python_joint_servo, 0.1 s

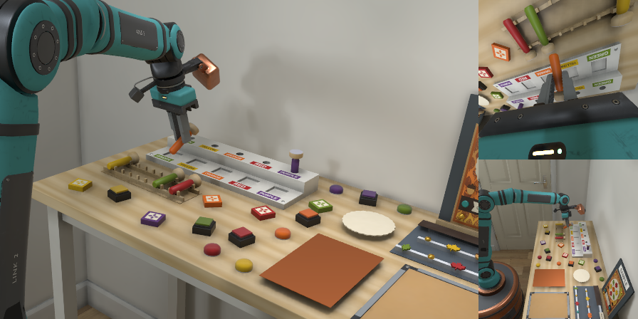R joints -19 10 95 -11 67 34, 756 201 905, 20 -12 -97, 21 98 -8, 16. Base. Camera -275 -630 1380, 78 51 -37, 56 -83 5
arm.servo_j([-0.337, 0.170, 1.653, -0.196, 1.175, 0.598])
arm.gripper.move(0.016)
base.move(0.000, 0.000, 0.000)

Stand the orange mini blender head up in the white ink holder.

arm.servo_j([-0.346, 0.137, 1.733, -0.590, 0.860, 0.940])
arm.gripper.move(0.008)
